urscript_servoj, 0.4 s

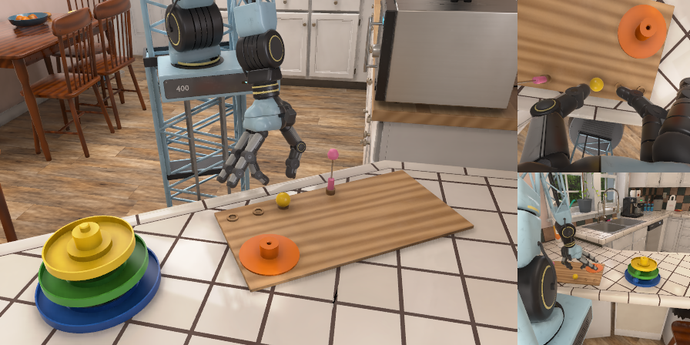R joints -20 22 -5 140 61 0 30, 543 126 928, 31 5 -95, 25 -97 3, 46, tips 0 -36 176, 30 124 157, 0 33 178, -30 125 157. Torso joints 528. Camera 1390 -89 1455, -84 17 -51, 21 98 -2
servoj([-0.3563, 0.3861, -0.0895, 2.4391, 1.0655, -0.0025, 0.5211])
rq_move(179)
set_thumb([0.000, -0.036, 0.176])
set_index([0.030, 0.124, 0.157])
set_middle([0.000, 0.033, 0.178])
set_ring([-0.030, 0.125, 0.157])
set_torso([0.528])

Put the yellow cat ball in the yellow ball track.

servoj([-0.1366, 0.4482, 0.1754, 2.4355, 1.0028, -0.1179, 0.5577])
rq_move(178)
set_middle([0.000, 0.032, 0.178])
set_ring([-0.030, 0.124, 0.157])
